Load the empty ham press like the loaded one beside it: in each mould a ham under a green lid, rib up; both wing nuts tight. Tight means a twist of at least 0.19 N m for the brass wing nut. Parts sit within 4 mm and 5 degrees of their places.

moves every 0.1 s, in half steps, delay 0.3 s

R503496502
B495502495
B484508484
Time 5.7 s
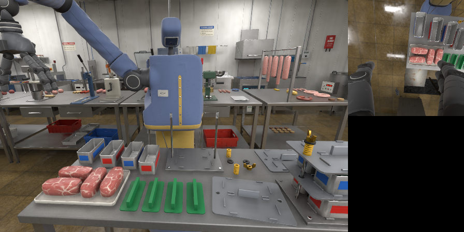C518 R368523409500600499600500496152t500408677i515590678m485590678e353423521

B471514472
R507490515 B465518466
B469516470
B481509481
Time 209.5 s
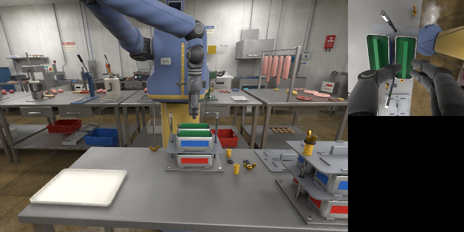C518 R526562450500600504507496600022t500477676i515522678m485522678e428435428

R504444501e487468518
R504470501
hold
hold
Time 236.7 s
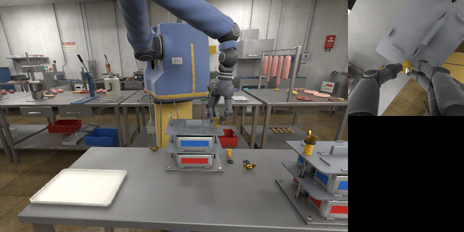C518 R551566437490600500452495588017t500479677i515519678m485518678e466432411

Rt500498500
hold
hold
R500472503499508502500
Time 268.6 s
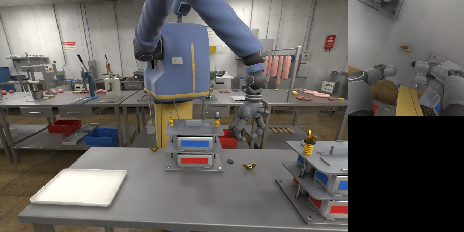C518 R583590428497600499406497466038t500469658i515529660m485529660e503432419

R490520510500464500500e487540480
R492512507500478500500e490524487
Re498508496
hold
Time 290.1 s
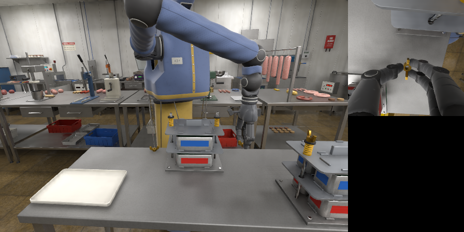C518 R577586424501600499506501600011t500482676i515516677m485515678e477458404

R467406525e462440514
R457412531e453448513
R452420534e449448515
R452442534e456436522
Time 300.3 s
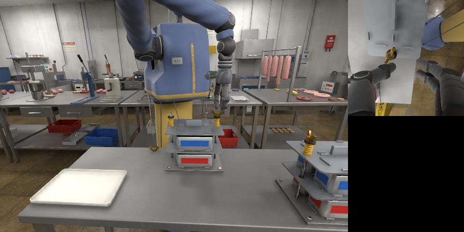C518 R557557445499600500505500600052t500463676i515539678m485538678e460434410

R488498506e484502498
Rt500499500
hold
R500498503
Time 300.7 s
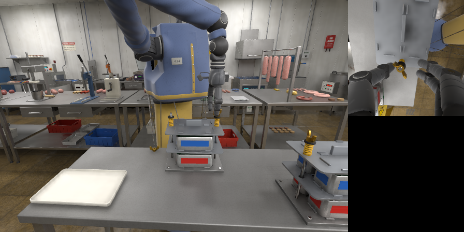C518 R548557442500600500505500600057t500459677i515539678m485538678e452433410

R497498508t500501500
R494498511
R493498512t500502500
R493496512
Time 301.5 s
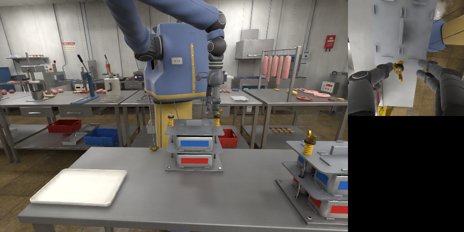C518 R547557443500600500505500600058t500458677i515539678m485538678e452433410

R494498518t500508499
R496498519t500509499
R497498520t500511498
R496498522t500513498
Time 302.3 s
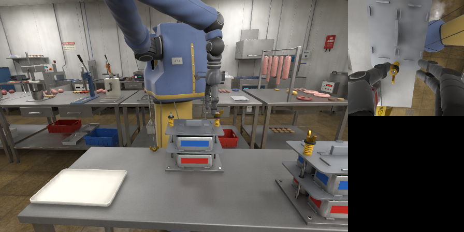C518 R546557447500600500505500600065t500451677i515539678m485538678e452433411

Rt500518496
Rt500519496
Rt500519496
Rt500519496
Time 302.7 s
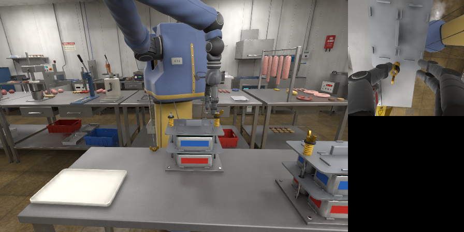C518 R546557446500600500505500600060t500456677i515539678m485538678e452434410

R502488504t500520496
R503474492
R504460491
R505452496
R504464501t500501499
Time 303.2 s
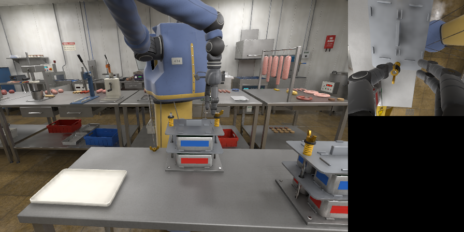C518 R546557445500600500505500600057t500459677i515539678m485538678e451433410

R504482498t500488502
Rt500485503
hold
hold
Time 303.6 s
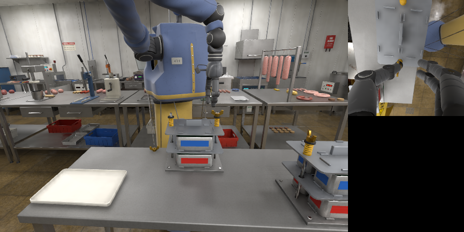C518 R546549444500600500505500600040t500475673i515539678m485538678e449429412

R501486506e496476512
R501466506e494444528
R504454505e490440530
R502454504e489462522
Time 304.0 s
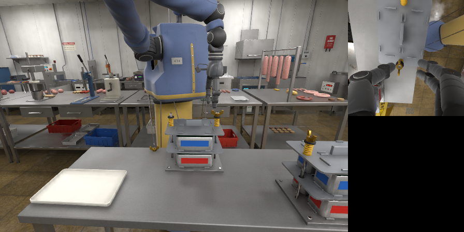C518 R546548443500600500505500600055t500461676i515539678m485538678e448427413

R503468502e487484510
hold
hold
hold
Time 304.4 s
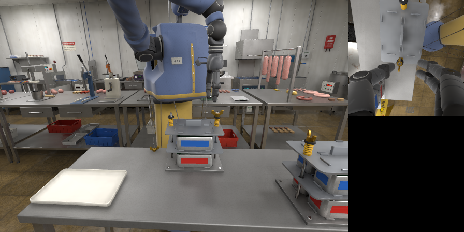C518 R546540444500600500505500600055t500461676i515539678m485538678e447417419

hold
hold
hold
hold
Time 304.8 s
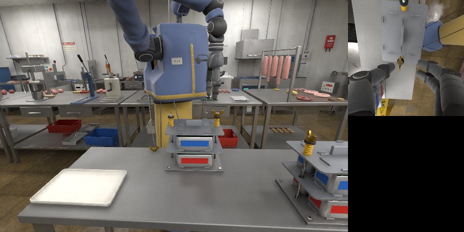C518 R546539443500600500505500600055t500461676i515539678m485538678e447417419

hold
R502498504 B499500498
B495501488
B488503471
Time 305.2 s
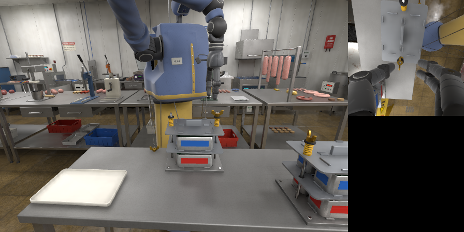C518 R546539443500600500505500600055t500461676i515539678m485538678e447417419

B481506454
B476507443
B476507442
B478506447
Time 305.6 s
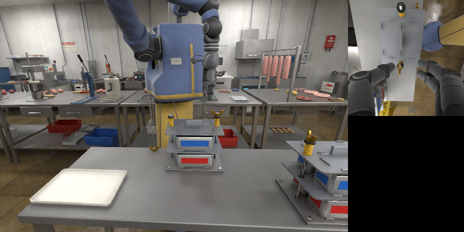C518 R536540445500600500513500599055t500461676i515539678m485538678e435417429

B483505460
B491503478
hold
hold
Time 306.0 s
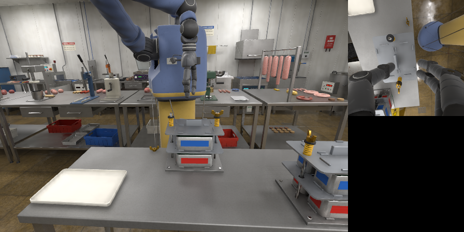C518 R518539453500600500526500596055t500461676i515539678m485538678e418417447

hold
hold
R500494510
hold
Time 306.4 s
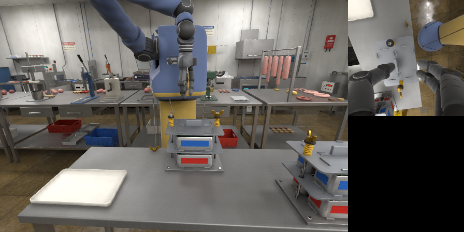C518 R515540452500600500529500596055t500461676i515539678m485538678e413417452

hold
hold
hold
hold
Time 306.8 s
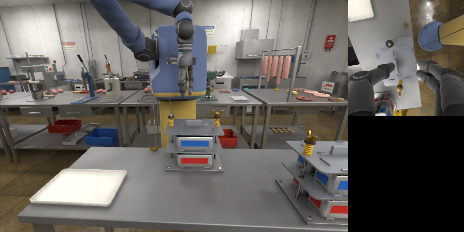C518 R515539453500600500529500596055t500461676i515539678m485538678e413417453

R494482505t500505500i500495500m500494500
R484470508t500511500i500489500m500488500
R463478513500498500500t500507500i500493500m500493500
R444500516500496500500i500498500
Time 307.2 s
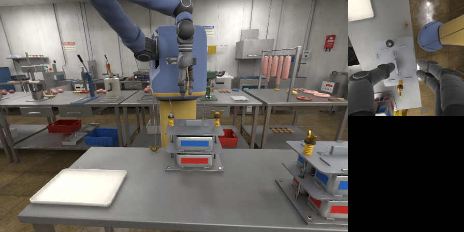C518 R515539453500600500529500596055t500461676i515538678m485538678e413417453

R429526519500492500500t500502500i500498500m500497500e428522517
R423546520500490500500t500501500i500499500m500498500e429532515
R429564519502488501500t500504499i500497499m500496499
R439576519502486501500t500500501i500501500m500499500
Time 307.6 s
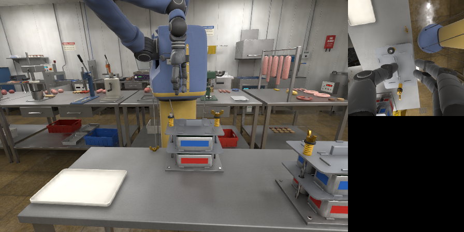C518 R506537455500600500527500596039t500469676i515531678m485530678e404416456

R454586516499484502500t500502500i500498500m500498500
R463592513499484502500i500498501m500500501e474564481
R469596512499486502500t500502499i500499500m500499499e480566480
R469596512500486500500t500505499i500497500m500496499e476574482
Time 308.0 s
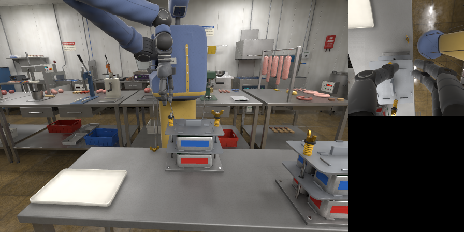C518 R490554459500600500516500599035t500471677i515529677m485527678e390429456

R469594512500484500500t500500501i500499500m500501500e472576484
R466594512500486500500m500501501e472576487
R466594512500488500500e472578491
R466594512497488500500t500499500e469578495
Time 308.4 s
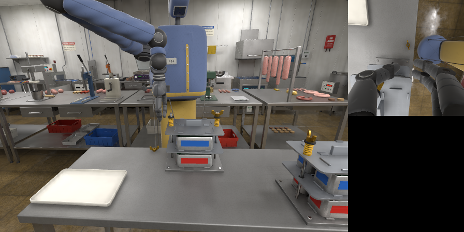C518 R483573461500600501506499600029t500474676i515527678m485525677e387439453

R470590510497488500500e474576495
R478582509500490500500e478570496
R487566508500494500500e484558498
R494548505e491542498
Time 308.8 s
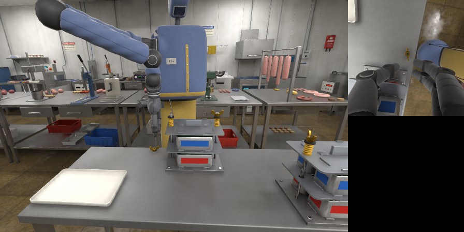C518 R476593463500600500497500600032t500472677i515527678m485526678e383455450

R499524504
hold
hold
R502496501
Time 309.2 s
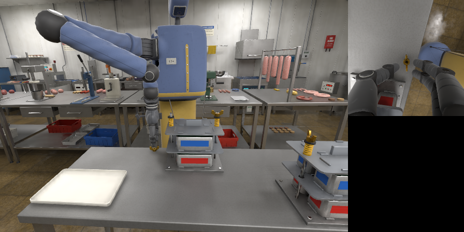C518 R473607463500600500493500600032t500472677i515527678m485526678e381467449

hold
hold
R503498500
hold
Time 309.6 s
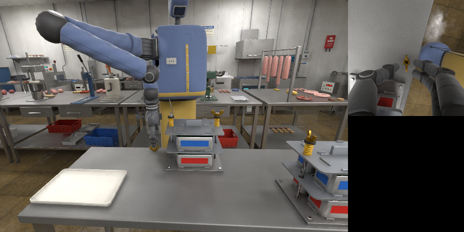C518 R473607463500600500493500600032t500472677i515527678m485526678e381468449

R502496501
hold
hold
hold
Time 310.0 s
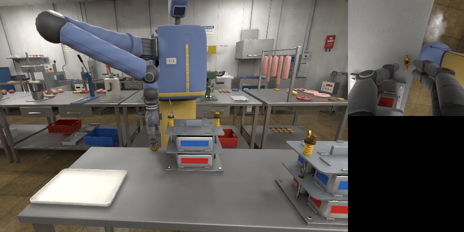C518 R473607463500600500493500600032t500472677i515527678m485526678e381468449

R503514502500488500500
R503530502500478500500
R503540502500484500500
R502540501e489552502
R500526503
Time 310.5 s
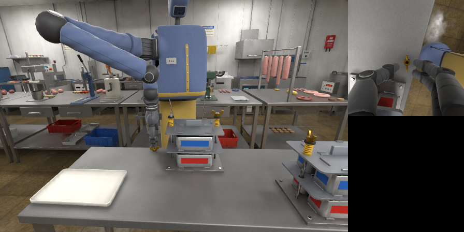C518 R473608463500600500490500599032t500472677i515527678m485526678e381469448

hold
hold
hold
hold
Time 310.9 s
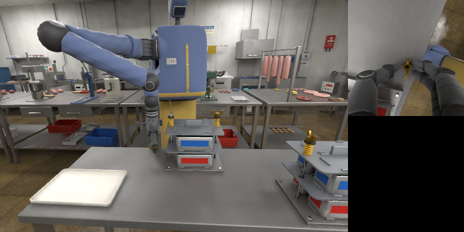C518 R473616463500600500483500599032t500472677i515527678m485526678e381477448

hold
R502500501
R502506501
R503508502
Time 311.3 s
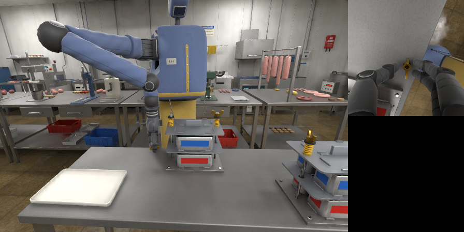C518 R473616463500600500483500599032t500472677i515527678m485526678e381477448

R502510504
R500498503
hold
hold
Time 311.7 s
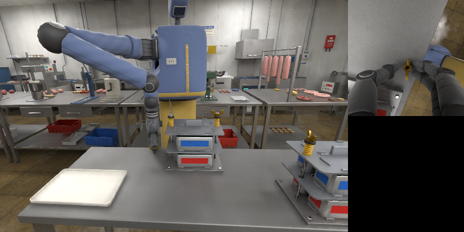C518 R473617463500600500483500599032t500472676i515527678m485526678e381478447

R503498502
hold
hold
Rt500505500i500496500m500494500
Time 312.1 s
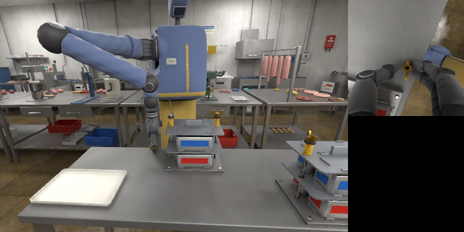C518 R473617463500600500483500599032t500472677i515527678m485526678e381478448

hold
Rt500505500i500495500m500494500
Rt500505500i500496500m500494500
Rt500505500i500496500m500494500
Rt500505500i500496500m500494500
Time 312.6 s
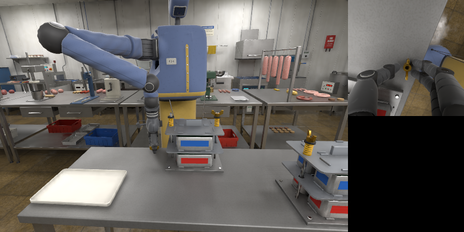C518 R473617463500600500483500599025t500476677i515524678m485523678e381478448

Rt500505500i500496500m500494500
Rt500499500i500496500m500499499
Rt500499500i500495500
Ri500495500m500500499
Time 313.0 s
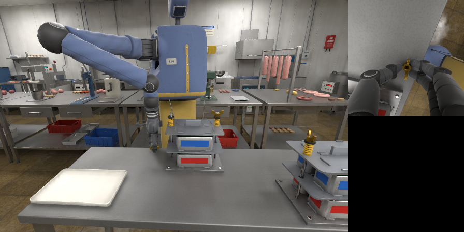C518 R473617463500600500483500599015t500480677i515520678m485517679e381478448

Rt500501500i500501500m500498500
Rt500505499i500499499m500496499
Rt500508497i500497498m500493498
Rt500508497i500495498m500493497
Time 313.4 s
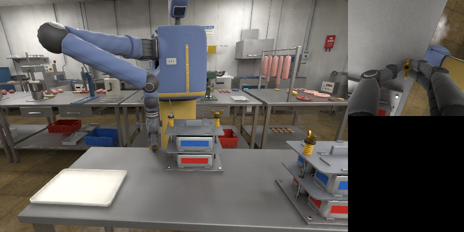C518 R473617463500600500483500599013t500480677i515515678m485517678e381478448

Ri500495498
Rt500505498i500496499m500495498
hold
hold
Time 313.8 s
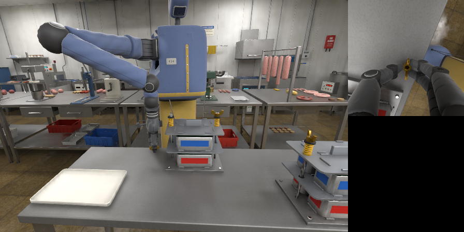C518 R473617463500600500483500599011t500482676i515516678m485516678e381478448

R504472501
R507442498
R512414494500504500500e493438512
R515398493499506502500e499424512
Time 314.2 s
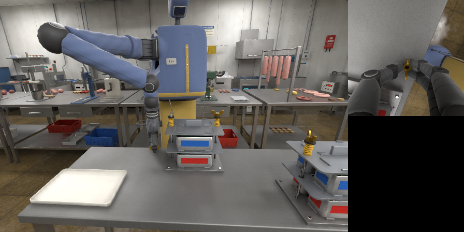C518 R473617463500600500483500599011t500482676i515516678m485515678e381478448

R521390488499508502500t500507498m500494498e499418514
R523388485500508500500i500495498e499420519
R525390483502510501500t500508497e500420520
R527388483502510501500e505422521
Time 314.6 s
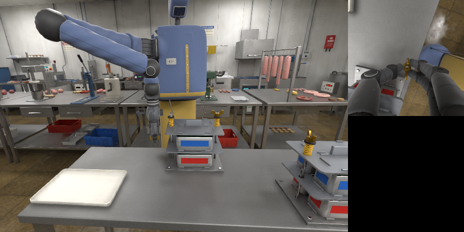C518 R476595461500600499487501599011t500482676i515516678m485515678e381461450

R531392481502512501500e507426520
R534392478500512500500m500493498e509428522
R539396474500510500500e514434518
R545402469500510500500e522440514
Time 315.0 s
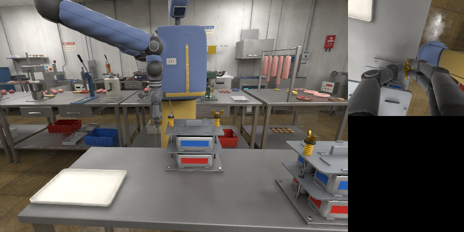C518 R481572457500600500494500600010t500482676i515516678m485516678e383444454

R555416463502510501500
R562432456500508500500
R568464451500508500500
R566496454500506500500
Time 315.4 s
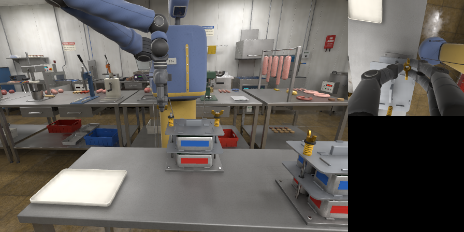C518 R490552450500600500502500600010t500482676i515516678m485515678e389430456

R549520467499504502500e549514471
R529530481e528518479
R512520494e506514489
Re495510496
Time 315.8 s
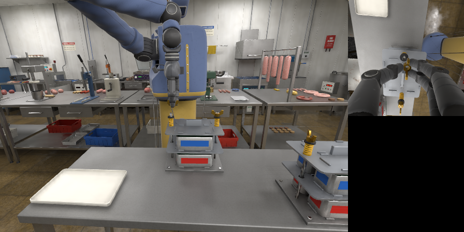C518 R502549441500600500506500600010t500482676i515516678m485515678e399428452

Rt500506498m500494498
Rt500504498i500496498m500495498
hold
Ri500496499
